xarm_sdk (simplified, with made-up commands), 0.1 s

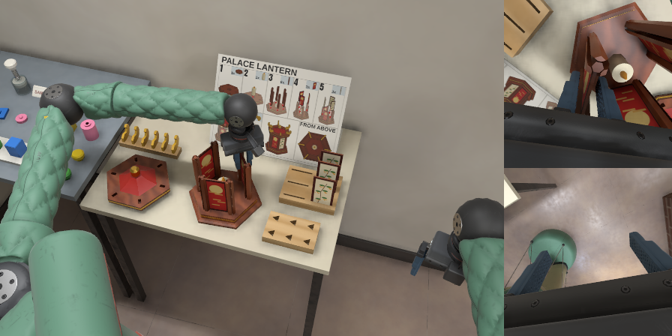R 510 -537 340, 0 0 -100, 0 -100 0, 110. L 714 50 148, 0 -1 -100, -74 67 0, 24. Base. Camera -48 -439 1236, 54 33 -78, 50 -87 -2
right.set_servo_cartesian([510.0, -537.1, 339.8, -179.9, 0.1, 0.0])
right.set_gripper_position(850)
left.set_servo_cartesian([714.2, 49.9, 147.8, -179.8, -0.3, -132.1])
left.set_gripper_position(185)
base.move(0.0, 0.0, 0.0)

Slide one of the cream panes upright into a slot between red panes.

right.set_servo_cartesian([510.2, -537.1, 339.7, -179.9, 0.1, 0.0])
left.set_servo_cartesian([714.4, 49.3, 185.3, -179.9, -0.3, -131.6])
